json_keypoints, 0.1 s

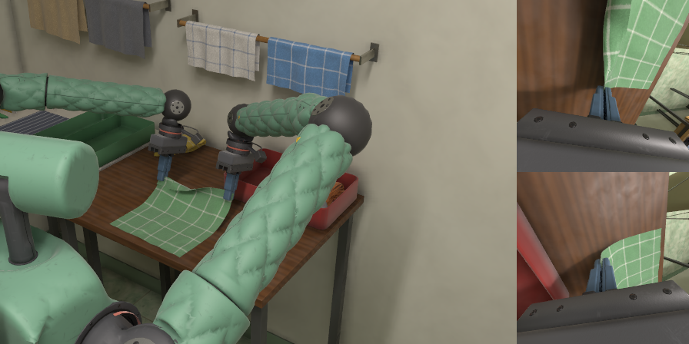R 744 112 74, -34 0 -94, -94 0 34, 2. L 726 335 69, -34 0 -94, -94 1 34, 2. Camera -357 -710 903, 73 48 -48, 56 -83 2
{"right": {"points": [785.3, 112.6, 186.9, 754.5, 112.3, 70.4, 734.0, 112.2, 77.8]}, "left": {"points": [766.8, 335.0, 181.6, 715.9, 335.4, 72.3, 736.7, 335.3, 64.9]}}

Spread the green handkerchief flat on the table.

{"right": {"points": [797.2, 113.0, 186.8, 767.1, 112.7, 70.1, 745.6, 112.6, 77.9]}, "left": {"points": [779.1, 334.5, 181.1, 727.7, 335.7, 72.1, 749.4, 335.6, 64.3]}}
